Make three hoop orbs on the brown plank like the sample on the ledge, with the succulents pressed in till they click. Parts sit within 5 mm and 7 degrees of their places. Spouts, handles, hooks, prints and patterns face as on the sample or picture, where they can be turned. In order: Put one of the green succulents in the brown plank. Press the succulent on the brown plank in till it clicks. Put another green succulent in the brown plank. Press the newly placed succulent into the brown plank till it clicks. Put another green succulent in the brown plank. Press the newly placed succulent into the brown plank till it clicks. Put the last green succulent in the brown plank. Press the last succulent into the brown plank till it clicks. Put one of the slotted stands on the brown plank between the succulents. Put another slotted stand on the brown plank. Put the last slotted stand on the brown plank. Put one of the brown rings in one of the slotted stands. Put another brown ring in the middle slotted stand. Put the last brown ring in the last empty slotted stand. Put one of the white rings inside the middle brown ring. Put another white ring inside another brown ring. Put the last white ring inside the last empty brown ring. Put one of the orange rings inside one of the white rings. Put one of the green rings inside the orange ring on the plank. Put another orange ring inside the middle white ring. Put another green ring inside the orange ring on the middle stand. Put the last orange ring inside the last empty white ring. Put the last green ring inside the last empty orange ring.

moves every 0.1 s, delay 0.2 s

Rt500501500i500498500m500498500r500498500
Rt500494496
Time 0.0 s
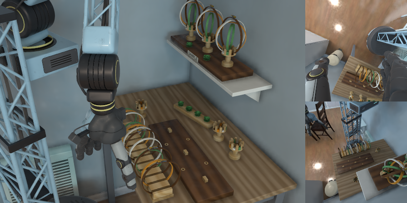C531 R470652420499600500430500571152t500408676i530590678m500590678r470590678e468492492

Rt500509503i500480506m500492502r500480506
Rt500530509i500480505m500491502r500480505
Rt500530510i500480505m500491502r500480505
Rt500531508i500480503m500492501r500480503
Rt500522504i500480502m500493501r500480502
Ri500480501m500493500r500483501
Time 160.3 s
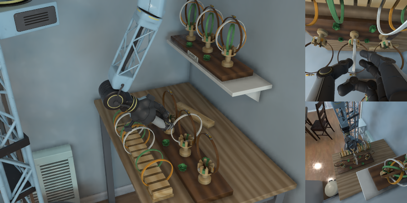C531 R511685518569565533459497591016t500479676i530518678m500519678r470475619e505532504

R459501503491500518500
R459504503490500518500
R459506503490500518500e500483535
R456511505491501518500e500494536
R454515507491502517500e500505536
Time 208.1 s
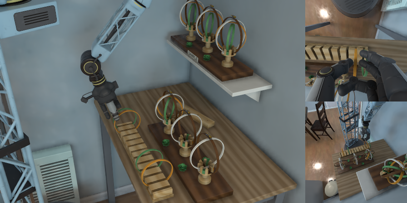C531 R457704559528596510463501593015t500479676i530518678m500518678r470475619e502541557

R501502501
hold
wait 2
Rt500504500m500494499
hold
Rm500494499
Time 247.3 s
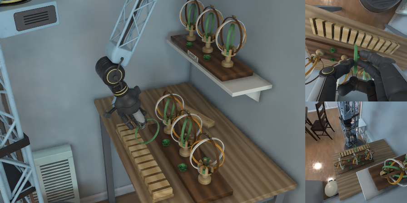C531 R487686514532592523441501580005t500484676i530518678m500512678r470475619e504515524

R516496442507493491500
R515497443508493491500
R517497442509493491500
R518498442509493492500
R519499443510492491500
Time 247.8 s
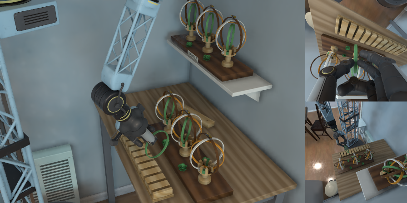C531 R495684486541583538431500572005t500484676i530518678m500512678r470475619e500518490

R522500444510491491500
R525502446511491490500
R530503451512490490500
R533505463513490491500
R536506474513490491500
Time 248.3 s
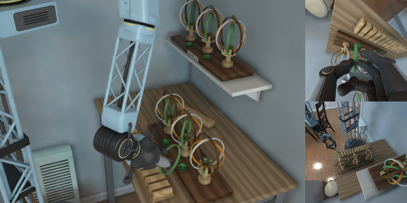C531 R507683459545567559421499561005t500484676i530518678m500512678r470475619e492528464

R539509488512490492500
R540511498512490492500
R541512507511491493500
R539513513510492494500
R533512517508494496500
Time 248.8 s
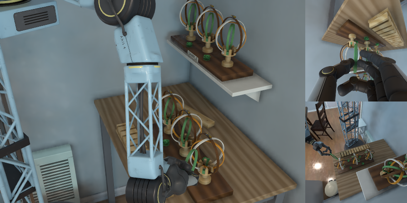C531 R525687450538546580410498544005t500484676i530518678m500512678r470475619e484552452

R522511516505496497500
R512507510
R504503505
hold
hold
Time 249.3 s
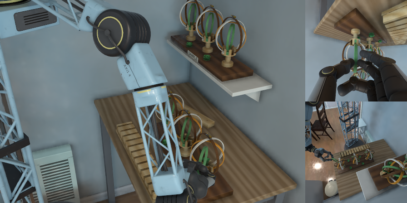C531 R537692456533536587407498536005t500484676i530518678m500512678r470475619e481572453

hold
hold
R501500504
R503501508
R504502511
R505503512e503501503
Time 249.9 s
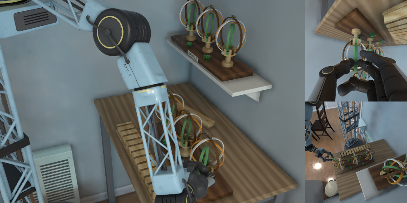C531 R537692457533536587407499536005t500484676i530518678m500512678r470475619e482571453

R505503512e502501501
R504503511e502502502
R504503510500500500500e503501505
R504503509
R504503509
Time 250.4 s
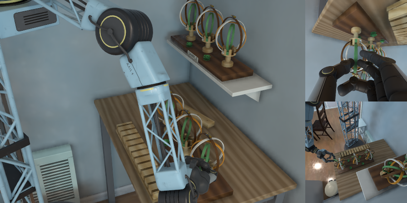C531 R539694463533536587407499536005t500484676i530518678m500512678r470475619e483571455

R503501508
R503502509
R503501509
R504502510
R503502509
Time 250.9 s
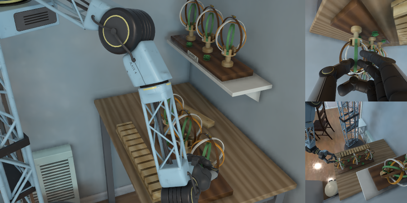C531 R541695467533536587407499536005t500484676i530518678m500512678r470475619e484571458

R503503508
R502502506
R502502503
hold
R500500500
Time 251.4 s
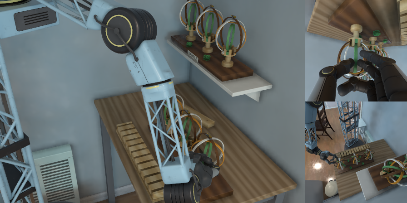C531 R543696471533536587407499536005t500484676i530518678m500512678r470475619e486572460

hold
hold
Rt500495499m500503500
hold
Rm500503500
Rt500494500m500503500
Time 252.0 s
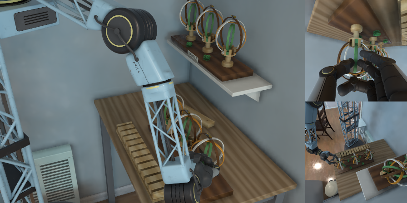C531 R543697472533536587407499536006t500483676i530518678m500512678r470475619e486572460

Rt500498500m500504500
hold
Rt500502501
hold
hold
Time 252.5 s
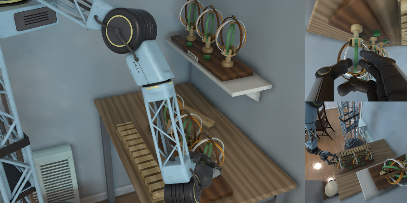C531 R543696472533536587407499536017t500477675i530518678m500518678r470475619e486572460

Rt500501500
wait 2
R498499496
R496497491
R493495484
R492493480
R492493482
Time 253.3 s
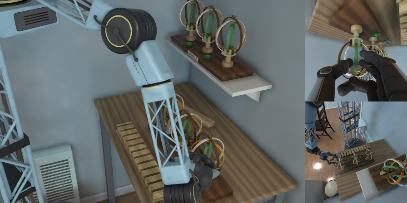C531 R543696470533536587407499536016t500479676i530518678m500518678r470475619e485572460

R495495487
R497497494
hold
hold
hold
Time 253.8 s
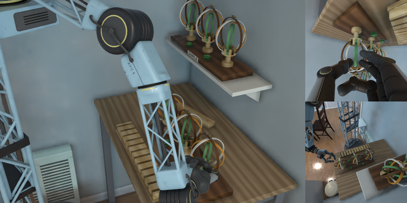C531 R540694463533536587407499536015t500479676i530518678m500518678r470475619e483571456

R498498496t500496500i500504500m500504501r500529549
R496495489t500493500i500507500m500507501r500550559
R492490478t500490499i500510499m500510500r500553549
R489486470t500488500i500512500m500512500r500540519
R486484465t500488500i500512500m500512500r500522504
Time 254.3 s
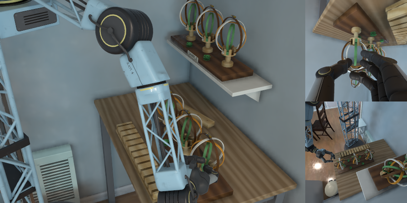C531 R539692460533536587407499536024t500475676i530523678m500523678r470504669e483571455

R486485466t500487500i500512500m500512500r500515501
R489489474t500487500i500512500m500512500r500513500
R493493484t500487500i500512500m500512500r500512500
R498497493t500488500i500512500m500512500r500512500
Rt500488500i500512500m500512500r500512500
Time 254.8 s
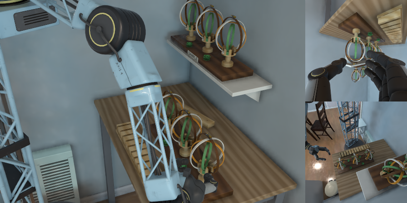C531 R533685444533536587407499536058t500458676i530540678m500540678r470540678e478568448

Rt500487500i500512500m500512500r500512500
Rt500487500i500512500m500512500r500512500
Rt500487500i500512500m500512500r500512500
Rt500487500i500512500m500512500r500512500
Rt500487500i500512500m500512500r500512500
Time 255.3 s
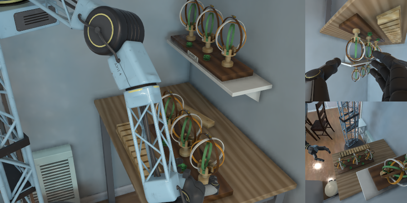C531 R532685443533536587407499536093t500441676i530558678m500558679r470557678e477568447

Rt500487500i500512500m500512500r500512500
Rt500488499i500511499m500511499r500512499
Rt500488499i500511499m500511499r500512499
Rt500488500i500511500m500511500r500512500
Rt500490501i500512500m500509501
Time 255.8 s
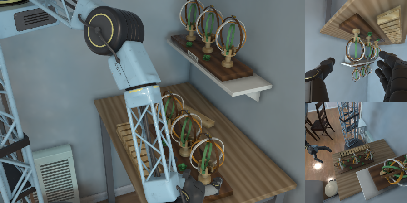C531 R532685443533536587407499536128t500424676i530575678m500575678r470575678e477568447

Rt500492501i500510500m500507501r500506501
Rm500506500r500506500
Rt500495499r500504500
hold
hold
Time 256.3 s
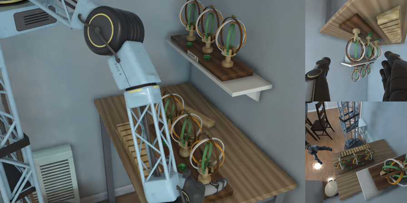C531 R532685443533536587407499536152t500411677i530591678m500589679r470590678e477568447

hold
hold
hold
hold
hold
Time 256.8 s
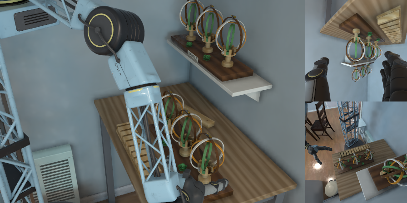C531 R532685443533536587407499536152t500407676i530591678m500591678r470590678e477568447

hold
hold
hold
hold
hold
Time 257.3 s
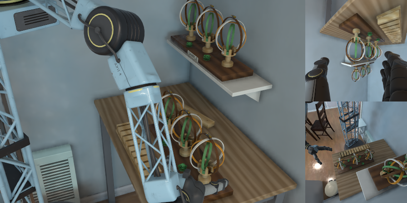C531 R532685443533536587407499536152t500407676i530591678m500591678r470590678e477568447

done
